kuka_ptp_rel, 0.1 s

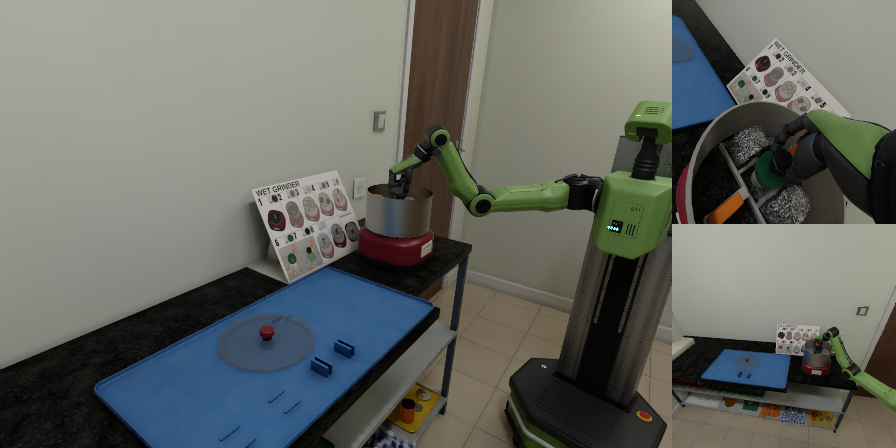R joints 75 40 69 -111 16, 569 -542 227, 0 0 -100, 63 -78 0, 8, tips -4 31 124, 33 63 125, 6 44 69, -10 41 61. Torso joints 518. Base. Camera 1605 287 569, -64 -70 -33, -75 67 3

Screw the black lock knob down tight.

GRIP(0.0)
SET_thumb({thumb_x 1.5, thumb_y -0.3, thumb_z -0.1})
SET_ring({ring_x 0.0, ring_y 0.0, ring_z 0.9})
